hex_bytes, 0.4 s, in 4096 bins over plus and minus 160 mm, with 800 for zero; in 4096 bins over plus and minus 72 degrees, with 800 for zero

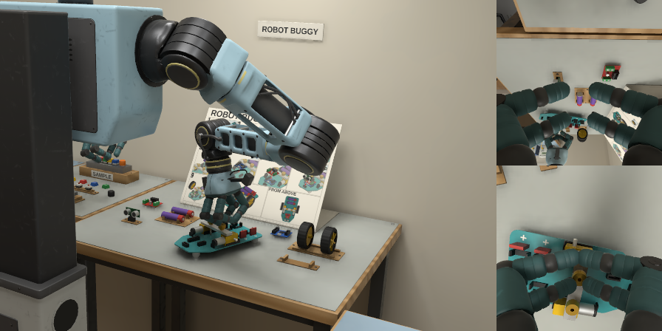R -26 475 1230, 19 97 -14, -59 -1 -81, 0, tips 19 -6 106, 19 6 106, -19 11 110, -19 -11 109. L -364 402 1499, 36 91 -18, 45 0 89, 16, tips 19 16 109, 19 -16 109, -19 -16 109, -19 16 109. Base. Camera 534, 1 25 97, 100 -4 0

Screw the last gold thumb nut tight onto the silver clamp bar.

80183C7FF7B27FB958FF880086E7A180077177680076C76C80088D774800800800800800800DA0800800800800800800800800800800800800800800800
